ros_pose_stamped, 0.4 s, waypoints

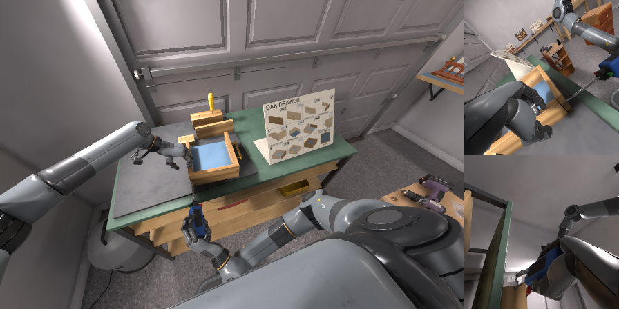R 348 33 48, 100 -7 2, 5 83 56, 36, tips 17 23 123, 26 73 125, 6 77 124, -15 69 121. L 577 42 99, -3 -7 -100, 9 99 -8, 31, tips 17 -23 123, 26 -72 125, 6 -69 125, -15 -70 121. Base. Camera 116 -26 634, 63 -22 -75, -33 -94 0
right_pose: {position: {x: 0.3482, y: 0.0328, z: 0.0482}, orientation: {x: 0.229, y: 0.662, z: 0.185, w: 0.689}}
right_gripper: {position: 0.0360}
right_thumb: {thumb_x: 0.0166, thumb_y: 0.0226, thumb_z: 0.1234}
right_index: {index_x: 0.0259, index_y: 0.0733, index_z: 0.1247}
right_middle: {middle_x: 0.0056, middle_y: 0.0770, middle_z: 0.1240}
right_ring: {ring_x: -0.0146, ring_y: 0.0693, ring_z: 0.1215}
left_pose: {position: {x: 0.5765, y: 0.0420, z: 0.0991}, orientation: {x: -0.044, y: -0.998, z: 0.038, w: 0.011}}
left_gripper: {position: 0.0313}
left_thumb: {thumb_x: 0.0169, thumb_y: -0.0229, thumb_z: 0.1233}
left_index: {index_x: 0.0258, index_y: -0.0720, index_z: 0.1249}
left_middle: {middle_x: 0.0056, middle_y: -0.0692, middle_z: 0.1246}
left_ring: {ring_x: -0.0147, ring_y: -0.0702, ring_z: 0.1212}
base: {forward: 0.0000, left: 0.0000, turn_left: 0.000}

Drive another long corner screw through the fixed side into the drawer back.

right_pose: {position: {x: 0.3530, y: 0.0328, z: 0.0469}, orientation: {x: 0.230, y: 0.660, z: 0.187, w: 0.690}}
right_gripper: {position: 0.0214}
right_thumb: {thumb_x: 0.0229, thumb_y: 0.0667, thumb_z: 0.1043}
right_index: {index_x: 0.0230, index_y: 0.0437, index_z: 0.1146}
right_middle: {middle_x: 0.0056, middle_y: 0.0615, middle_z: 0.1193}
right_ring: {ring_x: -0.0147, ring_y: 0.0692, ring_z: 0.1214}
left_pose: {position: {x: 0.5733, y: 0.0484, z: 0.0721}, orientation: {x: -0.043, y: -0.999, z: 0.011, w: 0.029}}
left_gripper: {position: 0.0365}
left_thumb: {thumb_x: 0.0170, thumb_y: -0.0227, thumb_z: 0.1233}
left_index: {index_x: 0.0255, index_y: -0.0733, index_z: 0.1252}
left_middle: {middle_x: 0.0056, middle_y: -0.0768, middle_z: 0.1304}
left_ring: {ring_x: -0.0147, ring_y: -0.0693, ring_z: 0.1209}
base: {forward: -0.0004, left: 0.0000, turn_left: 0.001}
